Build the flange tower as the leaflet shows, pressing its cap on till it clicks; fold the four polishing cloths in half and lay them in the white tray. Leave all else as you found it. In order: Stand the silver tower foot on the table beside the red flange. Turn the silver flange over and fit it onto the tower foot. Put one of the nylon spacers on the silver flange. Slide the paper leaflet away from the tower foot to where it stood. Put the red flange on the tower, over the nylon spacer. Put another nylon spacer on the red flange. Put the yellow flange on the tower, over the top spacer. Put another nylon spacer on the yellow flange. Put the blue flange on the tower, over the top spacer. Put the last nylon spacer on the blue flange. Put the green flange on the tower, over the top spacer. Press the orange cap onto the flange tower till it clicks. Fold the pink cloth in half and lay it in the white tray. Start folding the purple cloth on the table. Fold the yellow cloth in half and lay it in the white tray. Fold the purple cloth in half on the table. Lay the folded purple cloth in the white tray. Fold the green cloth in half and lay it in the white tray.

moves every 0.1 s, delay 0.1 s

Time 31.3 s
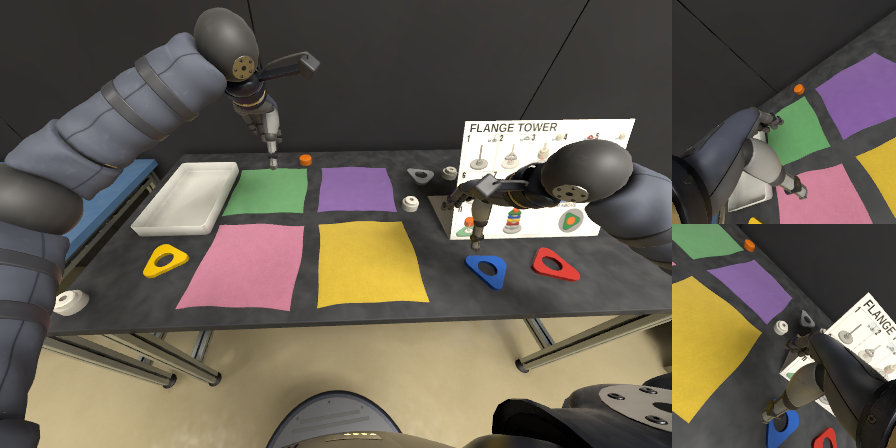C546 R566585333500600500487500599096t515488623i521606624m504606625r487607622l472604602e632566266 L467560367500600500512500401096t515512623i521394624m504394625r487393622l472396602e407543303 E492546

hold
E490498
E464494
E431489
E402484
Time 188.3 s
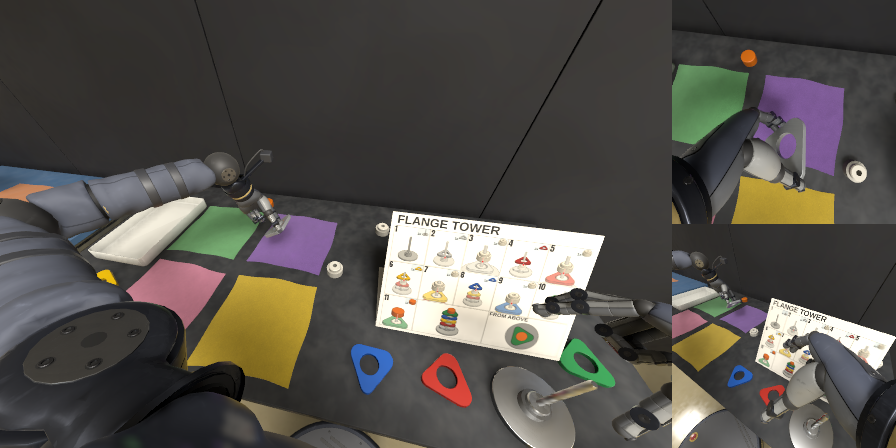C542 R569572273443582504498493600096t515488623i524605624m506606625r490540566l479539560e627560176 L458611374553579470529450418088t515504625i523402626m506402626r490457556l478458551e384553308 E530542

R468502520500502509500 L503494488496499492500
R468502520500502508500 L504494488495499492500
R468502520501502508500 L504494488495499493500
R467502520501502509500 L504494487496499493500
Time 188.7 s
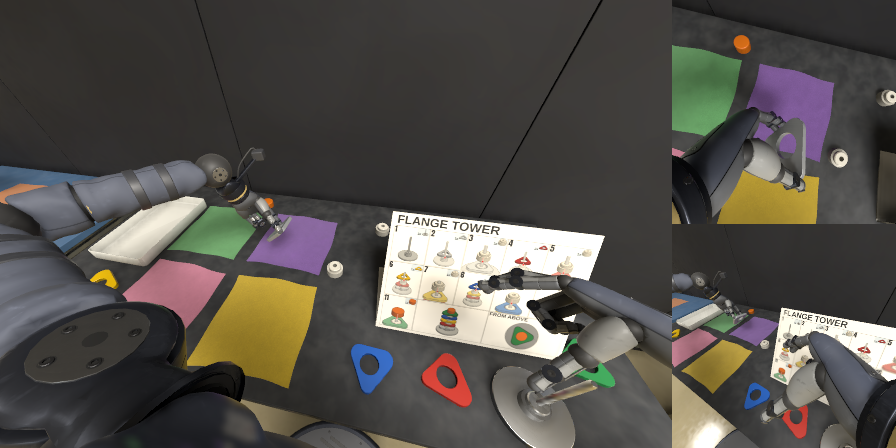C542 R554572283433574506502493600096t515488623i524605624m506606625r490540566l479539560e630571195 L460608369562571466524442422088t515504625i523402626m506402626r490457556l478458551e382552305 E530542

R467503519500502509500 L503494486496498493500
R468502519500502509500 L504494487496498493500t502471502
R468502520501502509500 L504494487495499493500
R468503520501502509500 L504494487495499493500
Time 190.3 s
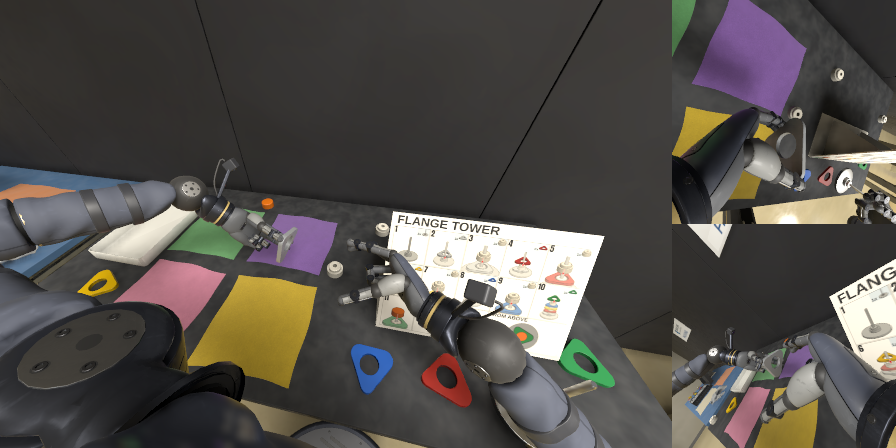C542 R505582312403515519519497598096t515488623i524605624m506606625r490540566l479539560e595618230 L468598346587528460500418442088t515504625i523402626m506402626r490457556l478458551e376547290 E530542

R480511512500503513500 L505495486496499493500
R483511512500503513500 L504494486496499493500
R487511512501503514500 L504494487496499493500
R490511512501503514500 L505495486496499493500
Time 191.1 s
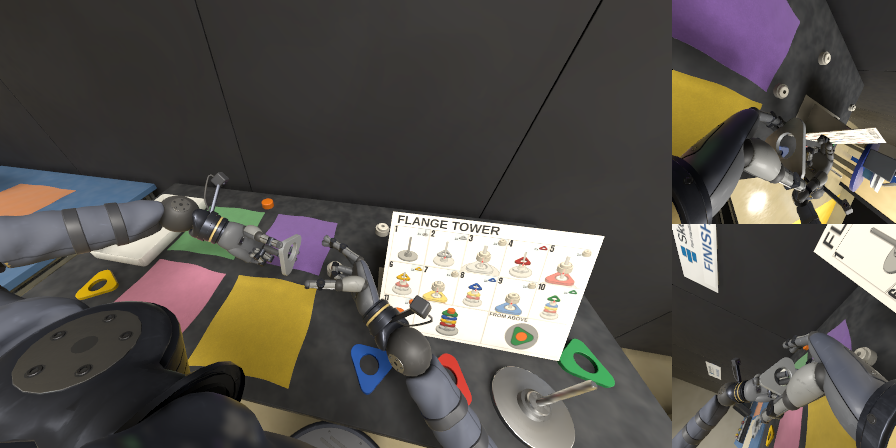C542 R492590324407476527526505596096t515488623i524605624m506606625r490540566l479539560e568632225 L472593335592504462484413454088t515504625i523402626m506401626r490457556l478458551e373546283 E530542

R493508509500502510500 L504496490497499494500t502472502i499517502
R496505505500501507500 L503497493498500496500
R499503502
R500501501
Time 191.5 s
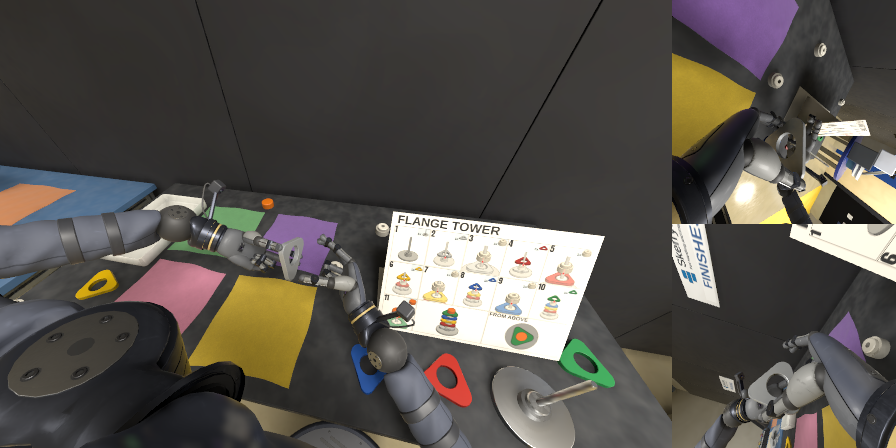C542 R489593328412462529528509596096t515488623i524605624m506606625r490540566l479539560e562633225 L474592330593494463477412458088t515504625i523402626m506402626r490457556l478458551e373547280 E530542

L500499499
hold
hold
hold
R498500500500501500500 Lt501473502i500517502
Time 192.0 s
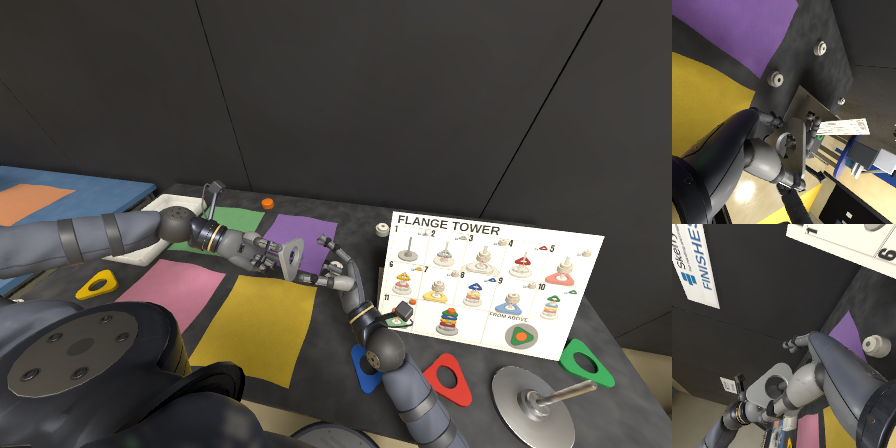C542 R489593328413461529528509596096t515488623i524605624m506606625r490540566l479539560e562633225 L474591330592494462477412458088t515504625i523402626m506402626r490457556l478458551e373547280 E530542

R496500500
R494500501499501500500
R492500501499501500500
R491500501499502500500
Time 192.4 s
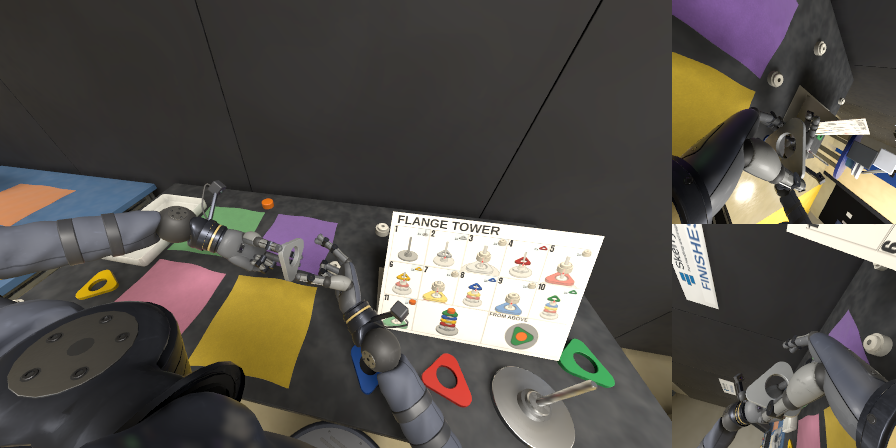C542 R487593329413461531529510595096t515488623i524605624m506606625r490540566l479539560e558634224 L474592330592494462477412458088t515505625i523402626m506402626r490457556l478458551e373547280 E530542

R491500501
R491500501
R492500502
R492500502e492500503
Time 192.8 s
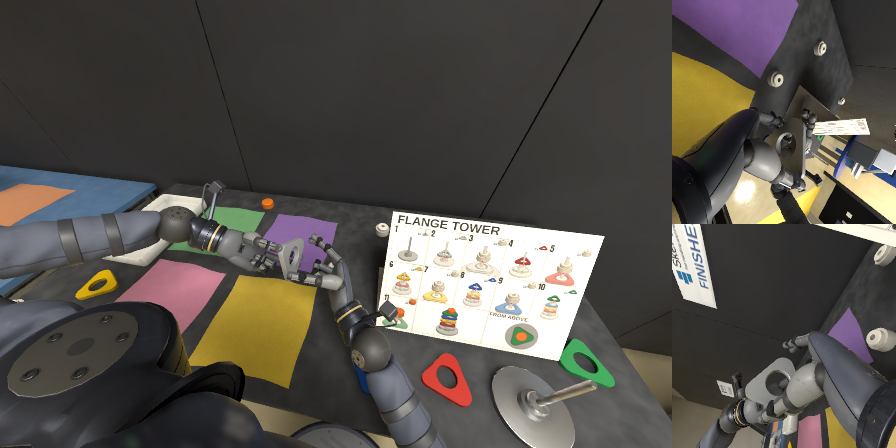C542 R483593330413462532531511595096t515488623i524605624m506606625r490540566l479539560e552634224 L474592330592494462477412458088t515505625i523402626m506402626r490457556l478458551e373547280 E530542

R492501502e493500503
R491500502e493500503
R492500502e493499503 Lt500473502
R494501501500501500500e495499502
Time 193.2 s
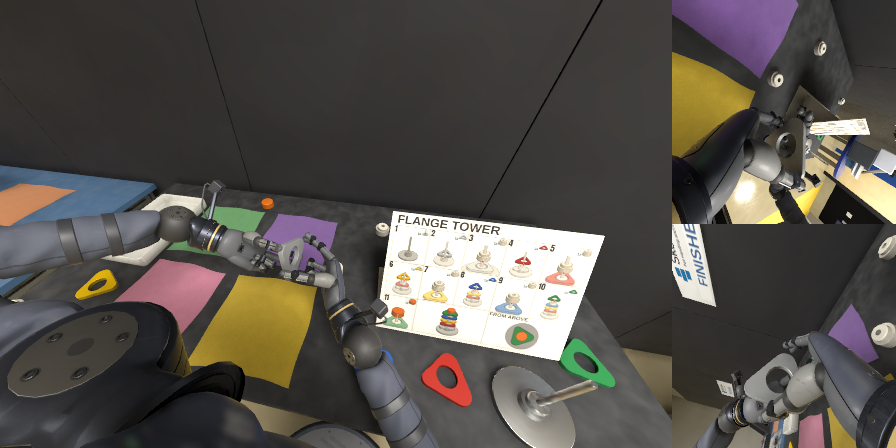C542 R479593331413462532531510595096t515488623i524605624m506606625r490540566l479539560e549634225 L474591330592494462477412458088t515505625i523402626m506402626r490457556l478458551e373546280 E530542

R497500501
R499499500
hold
hold
hold
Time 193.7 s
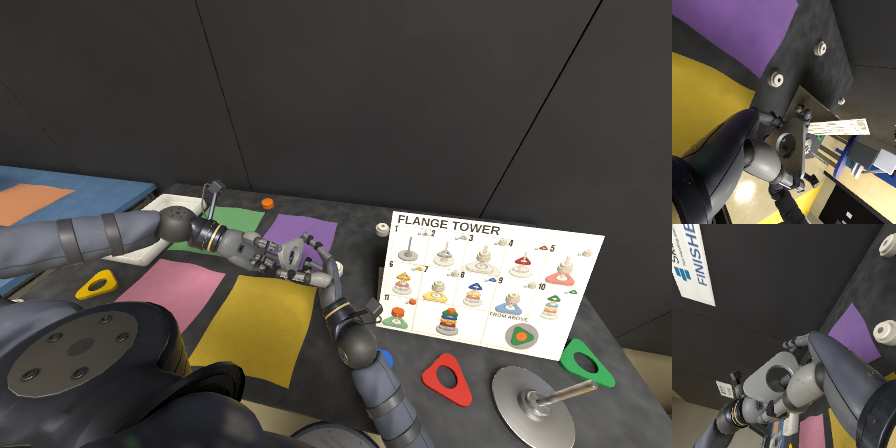C542 R478593331414462533531511594096t515488623i524605624m506606625r490540566l479539560e547634226 L474591330592494462477412458088t514505625i523402626m506402626r490457556l478458551e373547280 E530542

R499501500
R497501500t500504501i500493501m500496500
Ri500492501m500495500
Rt500504501i500493501m500495500
Rt500507501i500495500m500495500
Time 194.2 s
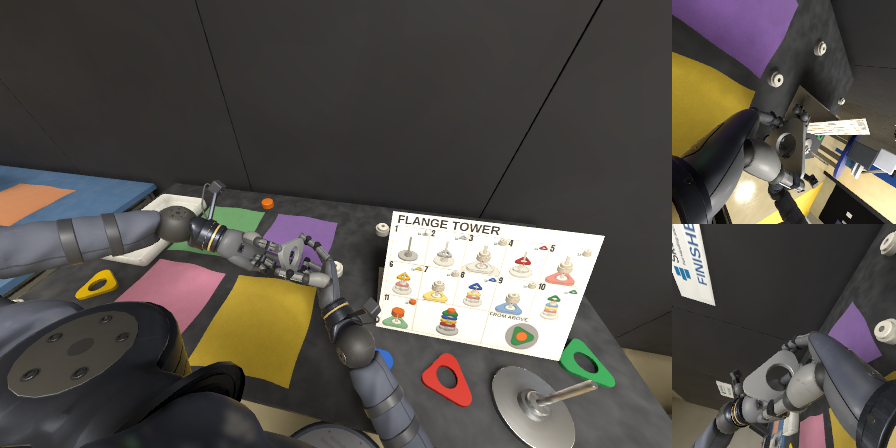C542 R477594332414462533531511594094t515491624i524598625m506602625r490540566l479539560e547634226 L474591330592494462477412458088t514505625i523402626m506402626r490457556l478458551e373547280 E530542

Ri500495500m500495500
Rt500501500m500495500
Ri500501500m500495500
Rm500495500
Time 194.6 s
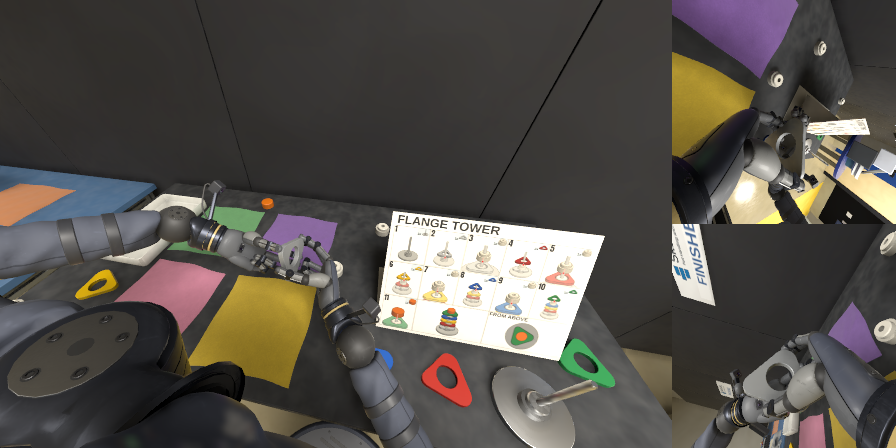C542 R477594332414462533531511594087t515493624i524595625m506597625r490540566l479539560e547634226 L474591330592494462477412458088t514504625i523402626m506402626r490457556l478458551e373547280 E530542

Rm500495500 Lt503473502
Rm500495500
Rt500503501i500499500m500499500
Rt500516502i499493501m500495500r500500498l500500499
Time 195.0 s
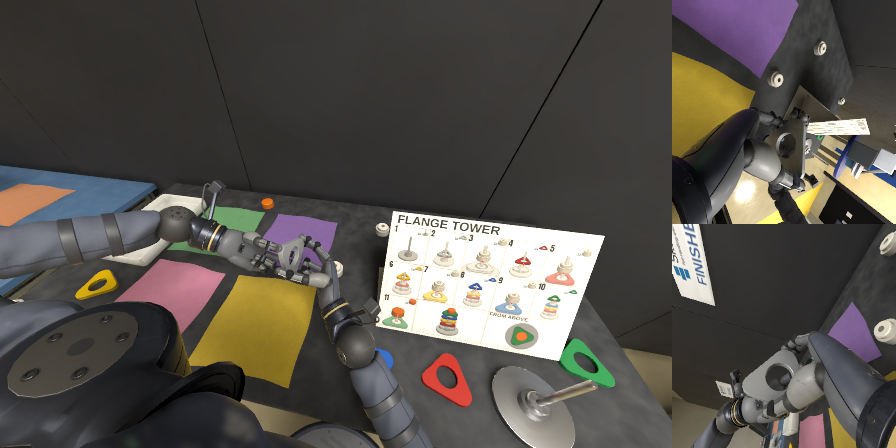C542 R477594332414462533531511594087t516493624i524597625m506592625r490540566l479539560e547634226 L474591330592494462477412458088t515505625i523402626m506402626r490457556l478458551e373547280 E530542

Rt500528502i499487501m500489499r500500497l501500497
Rt501536500i499483501m500484498
Ri499482501r500500497
Rt501533499i498481501m501486498r500500497l501500497
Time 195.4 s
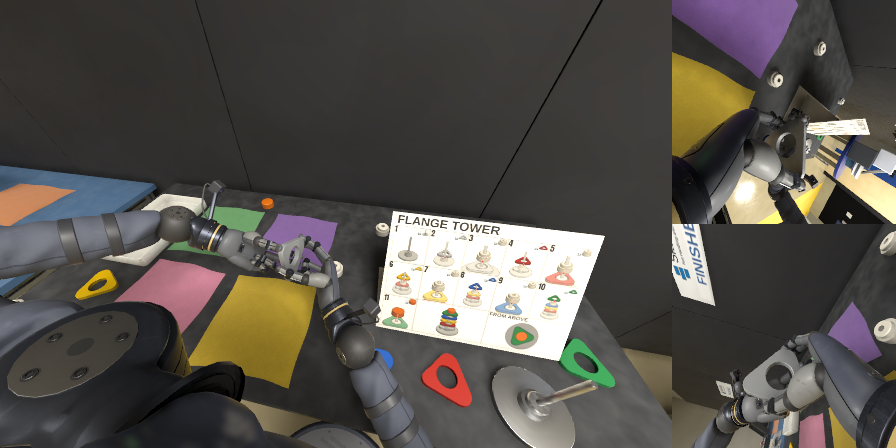C542 R477594331414462533531511594079t516498625i525596625m505589625r490540564l479539557e547634226 L474591330592494462477412458088t515504625i524402626m506401626r490457556l478458551e373547280 E530542

Rt500533499
Rr500500497
R501500500500500500500r500500497l500500498
hold
hold
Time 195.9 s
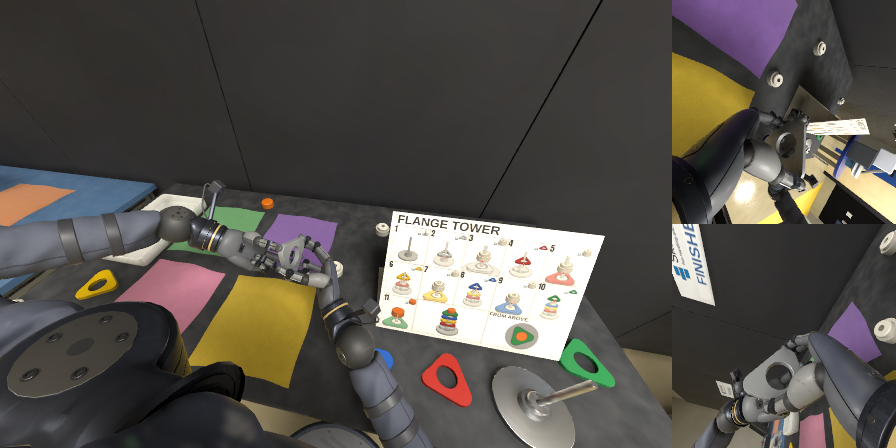C542 R477594331414461533531511594079t515498625i525595625m505588625r490540560l479539554e547634226 L474591330592494462477412458088t515504625i524402626m506401626r490457556l478458551e373547280 E530542

Ri497480500r500501498l500501498 L500500499t501487502i500509502m500508501
Lt500501500i500501500m500501500
Lt500501500i500499500m500499500
Ri497481501r499501499l500501499 Lt500502499i500498500m500498500
Lt501503499i500497500m500497500
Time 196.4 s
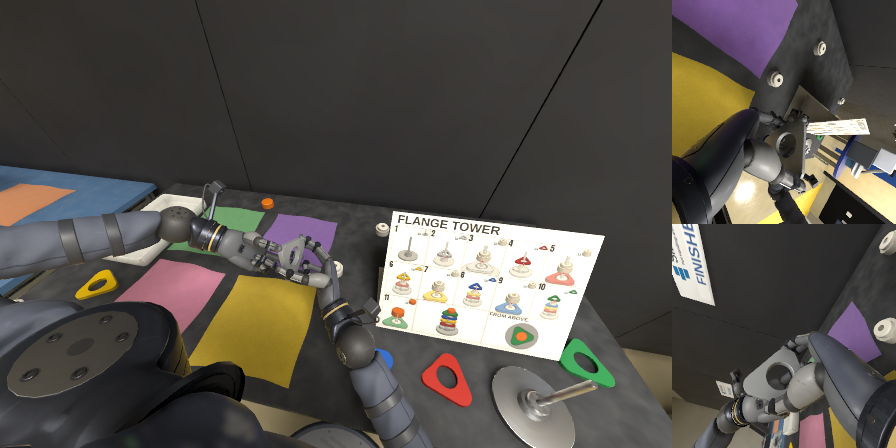C542 R477594332414461533531511594078t514498625i525595625m505588625r491540557l479540552e547634226 L474591330592494462477412458092t515506625i524400625m506399626r490457556l478458551e373547280 E530542

Li500498500m500498500
Rt505532500i497480501r500502499l500501500 Lm499499500
Lt500501500
Rt507532500 Li499500500
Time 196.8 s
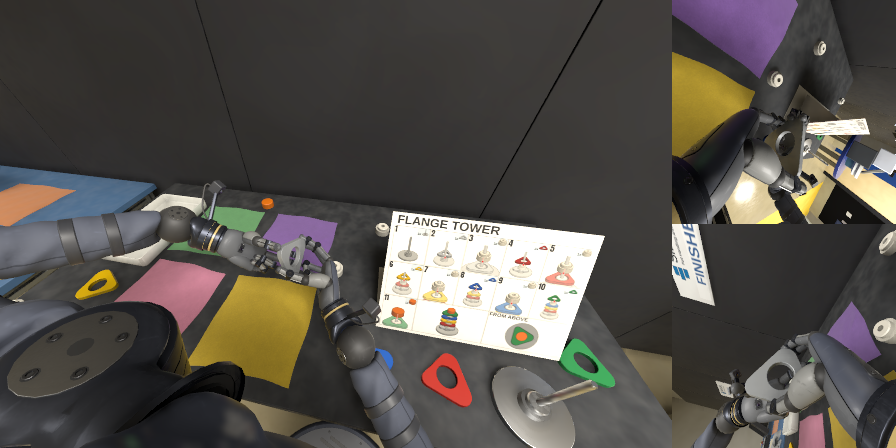C542 R477594332414462533531511594078t512499625i525596625m505587625r490541556l478541551e547634226 L474591330592494462477412458096t516509624i524396625m506395625r490457556l478458551e373547280 E530542

hold
hold
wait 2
Rm502490500
Lt500501500i501499500m501499500r500500503l501502502
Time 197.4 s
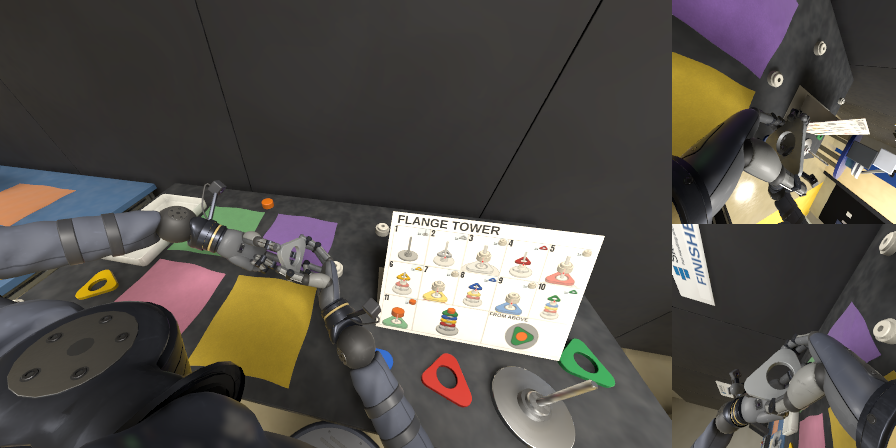C542 R477594332414462533531511594077t514499625i525596625m505587625r490543556l478542551e547634226 L474591330592494462477412458096t515509624i523396625m506396626r490457556l478458551e373547280 E530542

Lt500502500m501498500r500501504l500501503
Rt506532500i496479501m502490499 Lt500502500r500502507l501502506
Lt500502500i500499500l500501503
Lr500500504l501502503
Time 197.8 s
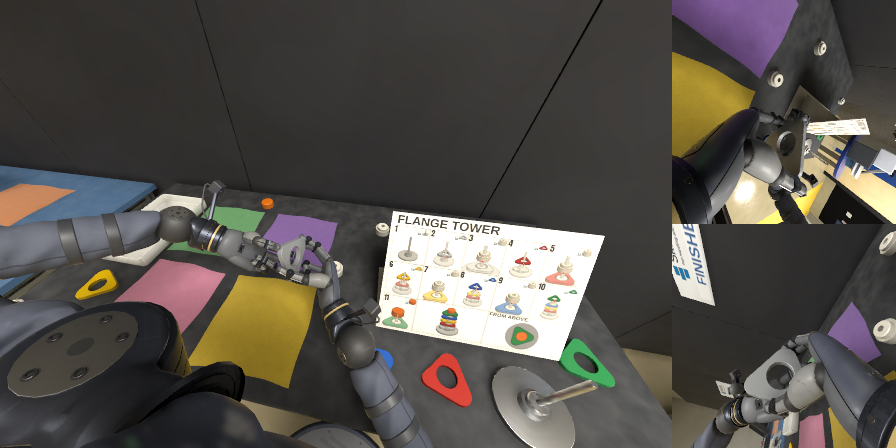C542 R477594332414462533531511594077t514499625i524596625m505587626r490543556l478542551e547634226 L474591330592494462477412458096t515510624i524395625m506394626r490458560l478459554e373547280 E530542

Lt500501500r500500502l500501503
L498500500r500500502
L496500501
L493500502r500501502l500500501
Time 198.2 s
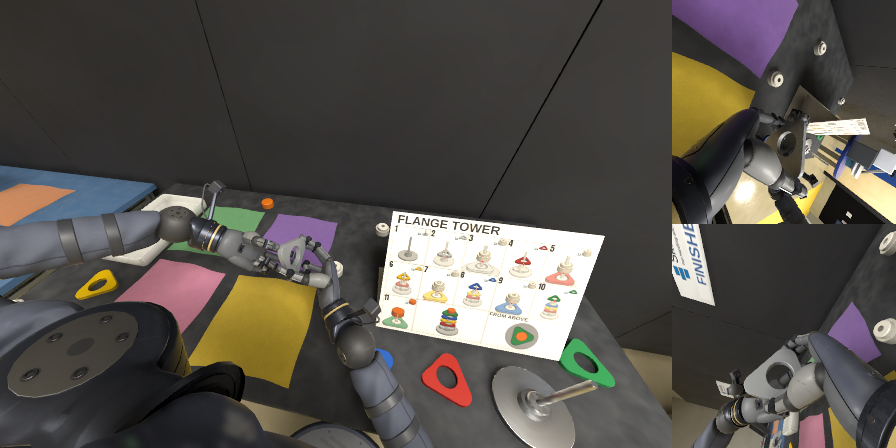C542 R477594332414462533531511594078t515499625i524596625m505587626r490543556l478542551e547634226 L474591330592494462477412458096t515512623i524396625m506394626r490459564l479461558e373547280 E530542

L490500502
L488501503
L488501503
L488501503
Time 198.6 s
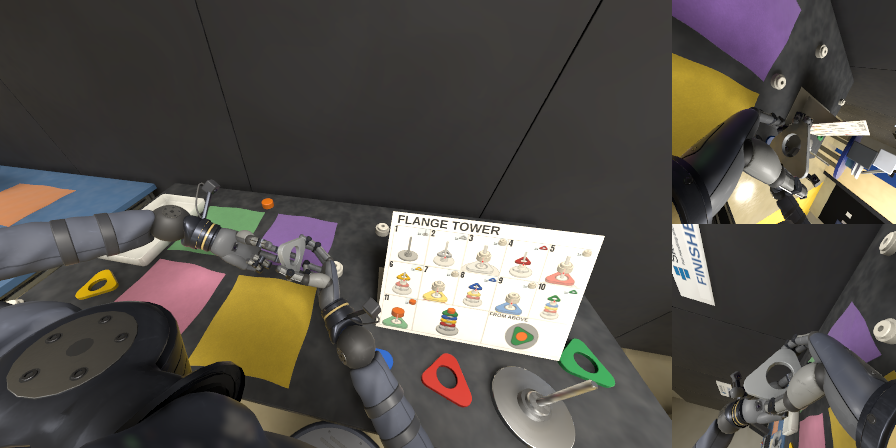C542 R477594332414462533531511594078t515499625i524596625m505587626r490543556l478542551e547634226 L469592331592494462477412458096t515512623i524396625m506394626r490460566l478461559e372546278 E530542

L488501504
L489500503
L492500502
L496500501
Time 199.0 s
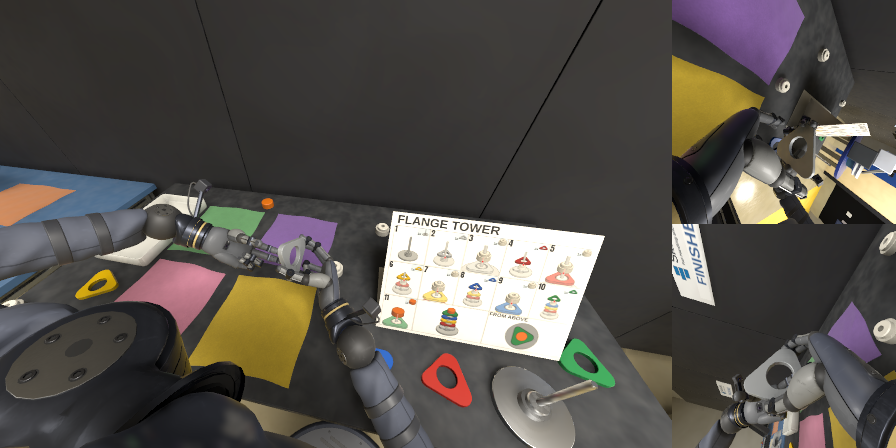C542 R477594332414462533531511594078t515499625i524596625m505587626r490543556l478542551e547634226 L464592333592494462477412458096t515512623i524396625m506394626r490460566l478461559e372546276 E530542

hold
hold
R505497497499500498500 L501500503502501501500
R511495495498500495500 L502501507505502502500
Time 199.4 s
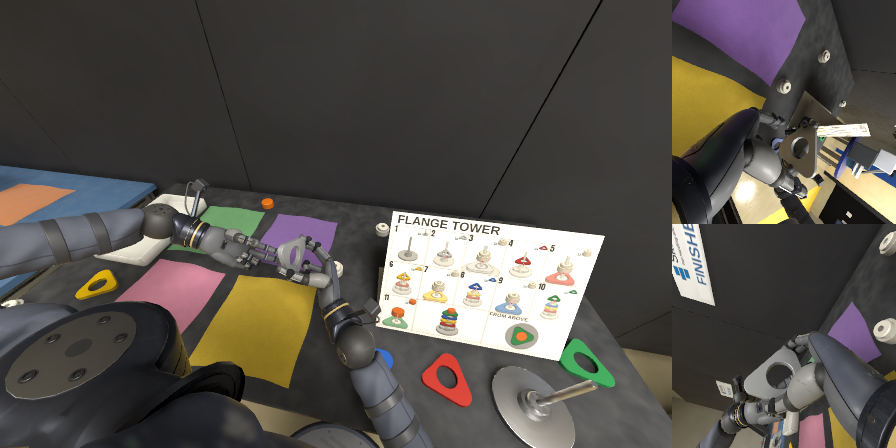C542 R477594332414462533531511594078t515499625i524596625m505587626r490543556l478542551e547634226 L463592333592494462477412458096t515512623i524396625m506394626r490460566l478461559e372546276 E530542

R517492493497500493500e521500499 L503501511507503503500
R521490492497500491500e526499501 L503501514508504503500
R523489491497500490500e527498501 L503502515509505503500
R522490491497500490500e527497502 L503501515510505503500
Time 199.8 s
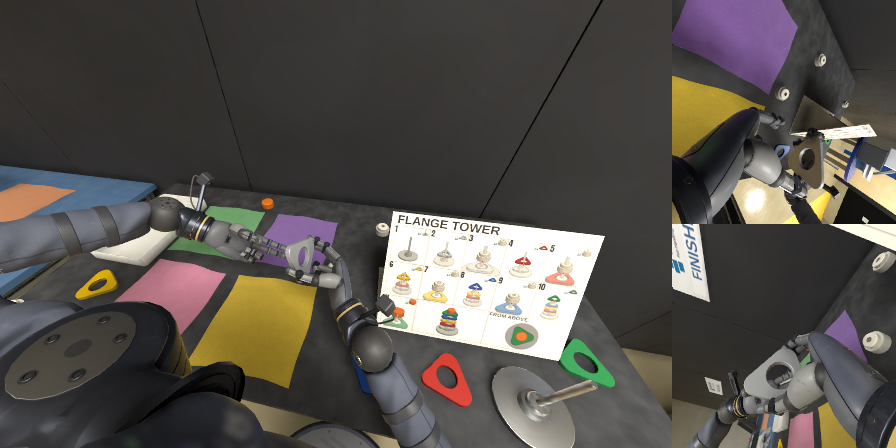C542 R483592329410472534533511594078t515499625i524596625m505587626r490543556l478542551e555634225 L464593338591501458478416451096t515512623i524396625m506394626r490460566l478461559e373547281 E530542

R521490491497500490500e528495504 L503501514510505504500
R522490491496500490500e529494505 L503501514510504504500
R523490491496500490500t505531499i496478500e529492506 L502502515509504504500
R523489491497500491500e530491506 L503501514509505503500
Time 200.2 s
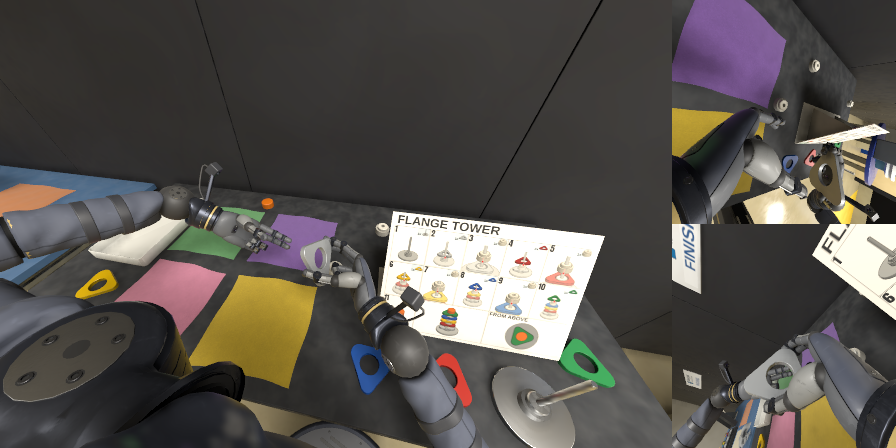C542 R493589325407488536535512593078t515499625i524596625m505587626r490543556l478542551e567632226 L465594344587512452478423440096t515512623i524396625m506394626r490460566l478461559e374549287 E530542

R524489492497500491500 L503501514510505503500
R526488492497500491500 L503501514510504504500
R527487491498500492500e527488503 L503501514510504504500
R526488490498500492500 L503502514510505503500
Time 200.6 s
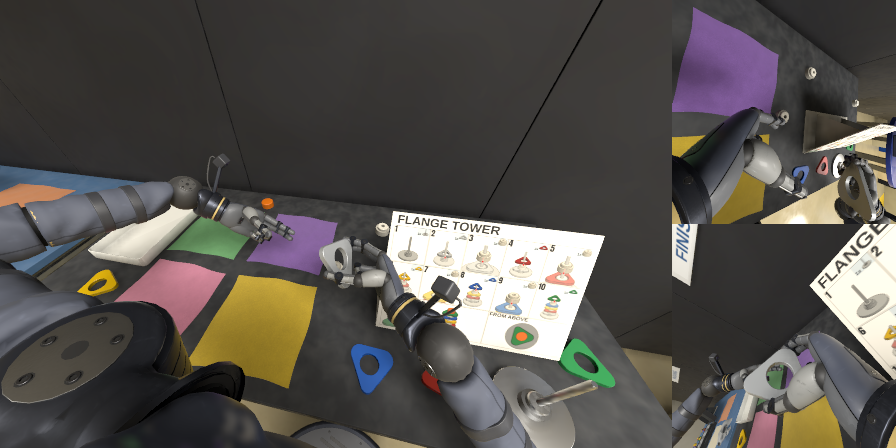C542 R504585321407503537537511592077t516498625i523596625m505587625r490543556l478542551e580627228 L466595350582524449477431432096t515512623i524396625m506394626r490460566l478461559e376550292 E530542

R526488490497500492500 L503502514509505503500
R526488491497500492500 L502501514509504504500
R526488491497500492500 L503501514510504504500
R527487491497500492500 L504501514510505504500
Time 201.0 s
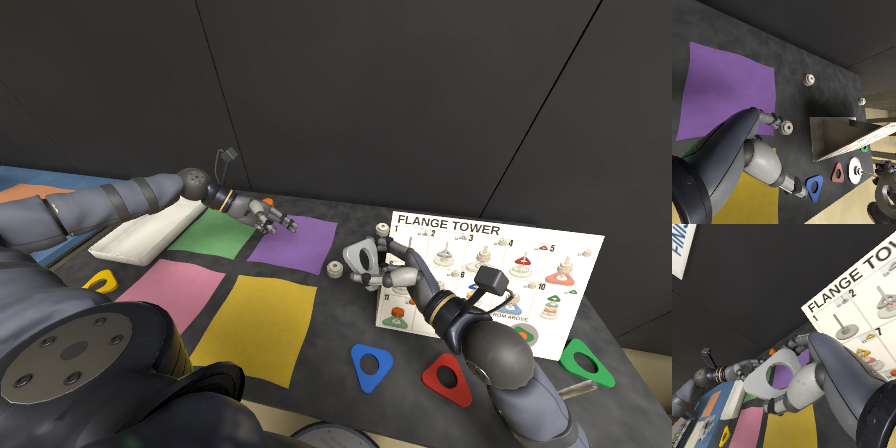C542 R515580317408516536538511592077t516498625i523596625m505586625r490543556l478542551e592621229 L467597357577535447475440424096t515512623i524396625m506394626r490460566l478461559e378552298 E530542

R527487491497500492500t503531500i497478501 L507502514510505503500
R526488491497500492500 L510503515509504503500t500499501i499500500m500502500
R526489490497500492500 L515504515509504504500i499500500
R526490490497500492500e529474492 L520504515510505504500t500497501i500501500m500503500
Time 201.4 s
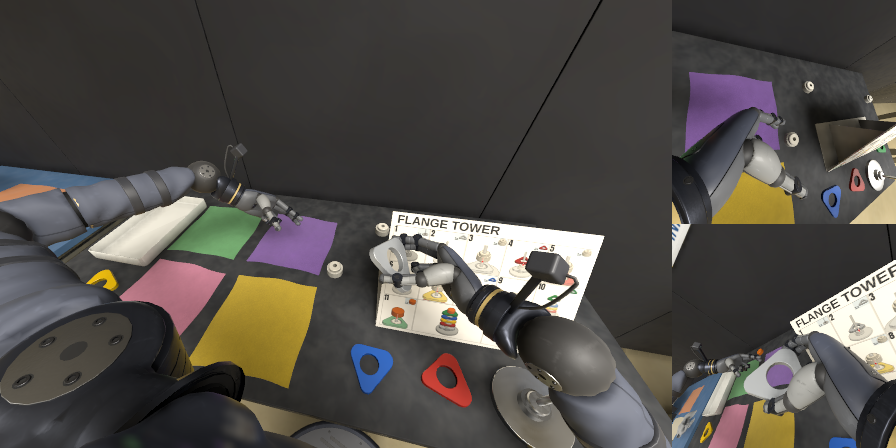C542 R527576313411528536540510591077t515498625i524596625m505587625r490543556l478542551e604611229 L470598363571547448472450418096t515512623i524396625m506394626r490460566l478461559e381553304 E530542

R527493489498499492500 L523504515510505503500t500493502i500504501m500504500r500500499
R527495488498499493500 L524504515510504503500t500497501i501502500m500503500r500499500
R526497487498500494500 L524505515510504504500t500495501i500502500r500500499
R526499486498500494500 L524505515510505504500t499500500m500502500r499500500
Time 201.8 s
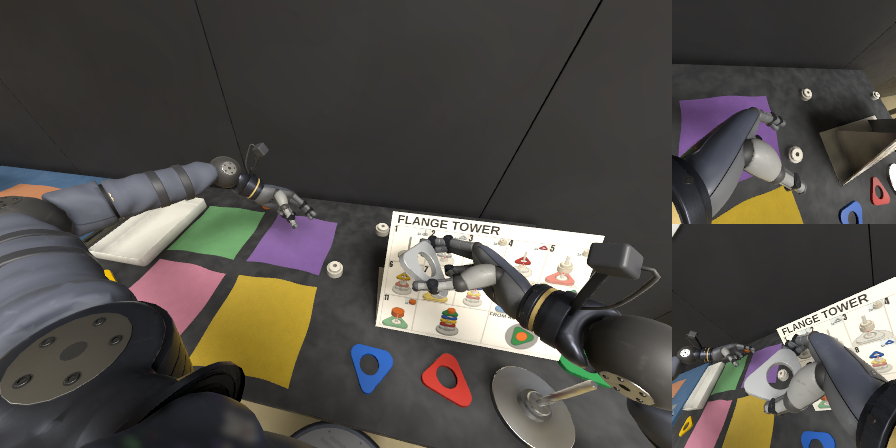C542 R538573308415540534541509591078t515498625i524596625m505587625r490543556l478542551e615601223 L479601370565558450468461414093t516506625i523399626m506398625r490460566l478461559e387555312 E530542

R526499487497500493500 L524505515509505503500t500495501i500503501m500503500r500500499
R526499487497500493500 L524505515509504503500t500499500i500502500r500500501
R526499487498500493500 L525505515510504504500t500496501i500503501m500502500r500499500
R526500486498500494500 L525504515510504504500t500488501i500507501m500506500r500500497l501499498e519501518
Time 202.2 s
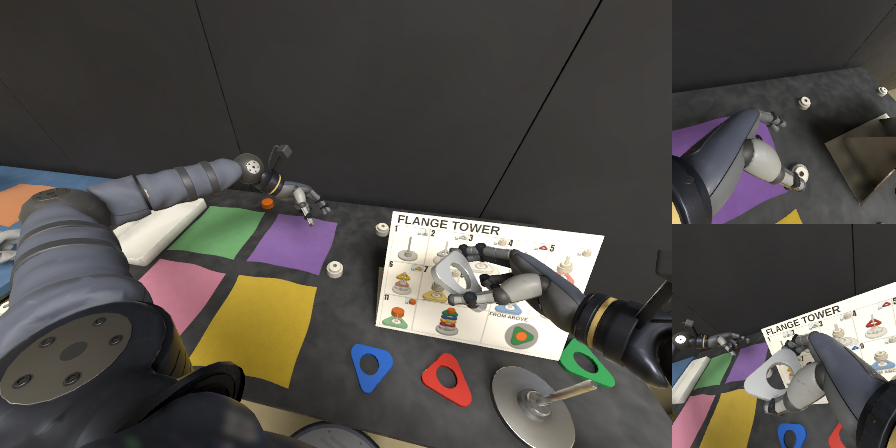C542 R550574302419549533542509590078t515498625i524596625m505587625r490543556l478542551e622593212 L489603377558568455463472411087t515503625i523402626m506401625r490460566l478461559e395557321 E530542

R526500486498500494500 L524504515510505503500t500501500i500499500m500501500r499500500l501500500e520499518
R527499486497500493500 L524505515510505503500t500494500i500503500m500504500r500500499l500500499
R526499487497500493500 L524505515510504504500t500507498i500498499m500501500r500500502l500500501
R526499487498500494500 L524505515510504504500t500503498i500501499m500502500l500500501
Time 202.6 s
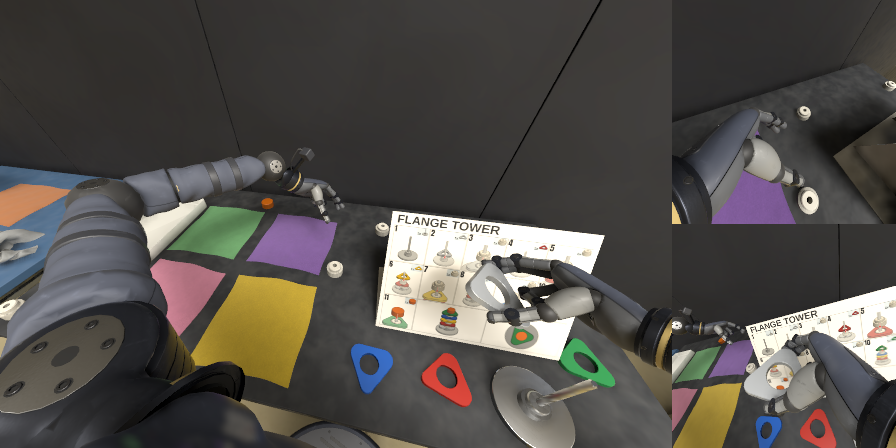C542 R561574296425558531543508590078t515498625i524596625m505587625r490543556l478542551e626585200 L500606384551577461458483411080t515499626i523404626m506404626r490460565l479461559e404558329 E530542

R526499487498500494500 L524505515510504503500t500503498i500501499m500501500
R526499486497500493500 L524505514510505503500t500498500i500501500m500503500
R525502486497500493500 L524506514510505503500t500485501i500507501m500509499r500500498l500500498
R524505487498500494500 L525507513509504503500t500496500i500502500m500501500r500501500l501500500
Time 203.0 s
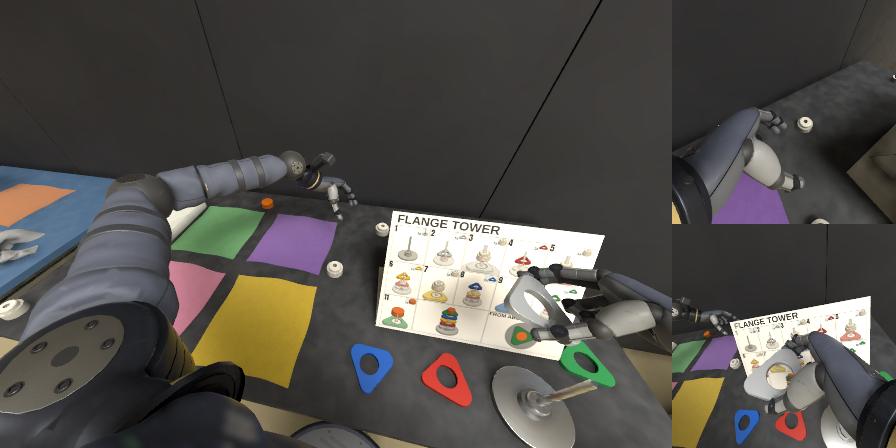C542 R573574290431566529544507590078t515498625i524596625m505587625r490543556l478542551e627576188 L511608391544584470452494413079t515501624i523406625m506407625r490460566l479461560e414559335 E530542

R522508487498500494500 L525509511506502502500t500491500i500505500m500503500r500500498l501500499
R521511486498500494500 L525511509t500505499i500499499m500497500r500500501l500500501
R520513486498500494500 L526513508m500499500l500500501
R519515487497500494500 L527514507t500505500i500499500m500499500
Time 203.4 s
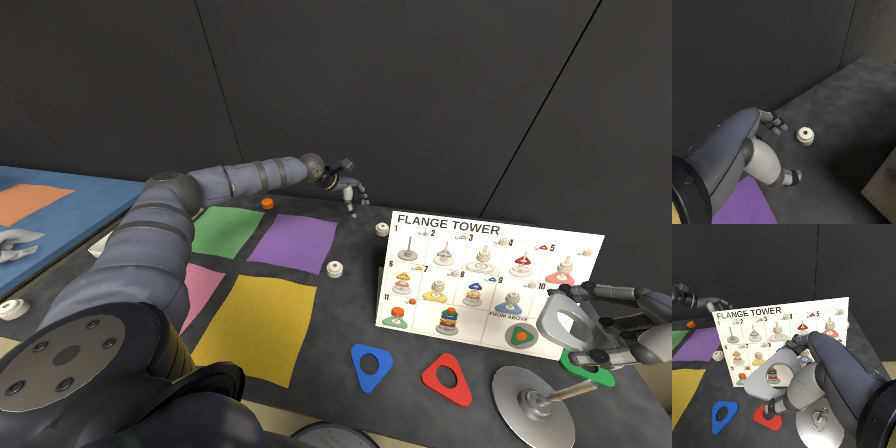C542 R583578284437573527544505590078t515498625i524596625m505586625r490543556l478542551e626565175 L522612396541588475448500414066t515492625i523411626m506411625r490460565l479461559e425561340 E530542

R519516487497501494500 L527514507t500502500e529505508
R519516486498501494500 L526514507t500499500i500501500m500501500e529504507
R519516485498500494500 L526514507t500499500
R518515486498500495500 L525514506
